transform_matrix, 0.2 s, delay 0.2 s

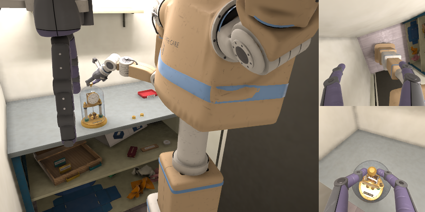R 323 -675 1046, 48 -59 -65, -78 -63 -1, 20, tips 0 -18 146, 0 18 147. L 332 308 1368, 0 0 -100, 0 -100 0, 126, tips 0 75 146, 0 -74 147. Base. Camera 299 617 1507, -25 -87 -43, -97 26 4
right matrix: 0.399 -0.779 0.483 0.323 -0.508 -0.627 -0.591 -0.675 0.763 -0.009 -0.646 1.046; gripper: 0.020; thumb: 0.000 -0.018 0.146; index: 0.000 0.018 0.147
left matrix: 1.000 0.000 -0.002 0.332 0.000 -1.000 0.000 0.308 -0.002 0.000 -1.000 1.368; gripper: 0.126; thumb: 0.000 0.075 0.146; index: 0.000 -0.074 0.147
base: 0.000 0.000 0.000

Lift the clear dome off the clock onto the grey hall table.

right matrix: 0.399 -0.779 0.483 0.323 -0.508 -0.626 -0.592 -0.675 0.764 -0.009 -0.646 1.046; gripper: 0.000; thumb: 0.000 0.010 0.132; index: 0.000 -0.020 0.125
left matrix: 1.000 0.000 -0.001 0.332 0.000 -1.000 0.000 0.308 -0.001 0.000 -1.000 1.368
